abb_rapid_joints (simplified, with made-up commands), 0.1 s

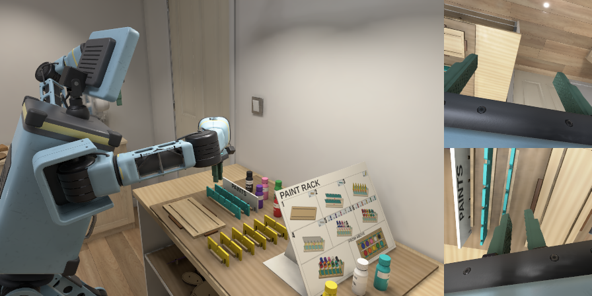R joints 123 16 -98 75 -84 89 -57, 576 -87 153, 1 -6 -100, -91 -42 2, 20. L joints 22 127 45 113 -38 105 -133, 303 309 446, 0 0 -100, 0 100 0, 110. Torso joints 423. Base. Camera -34 -1067 651, 52 80 -30, 84 -55 -1
T_ROB_R: MoveAbsJ [122.6,16.4,-98.1,74.9,-83.7,88.9,-57.0], v10, fine, tool0;
T_ROB_R: g_MoveTo 19.9;
T_ROB_L: MoveAbsJ [22.5,126.6,44.8,112.9,-38.3,105.2,-133.5], v10, fine, tool0;
T_ROB_L: g_MoveTo 110.0;
Set_torso [422.9];
Set_base [0.0,0.0,0.0];

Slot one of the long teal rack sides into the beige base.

T_ROB_R: MoveAbsJ [121.1,15.2,-99.6,72.0,-83.1,86.4,-49.3], v150, fine, tool0;
T_ROB_L: MoveAbsJ [22.5,126.6,44.8,112.9,-38.3,105.1,-133.5], v10, fine, tool0;
Set_base [0.0,-0.1,0.0];
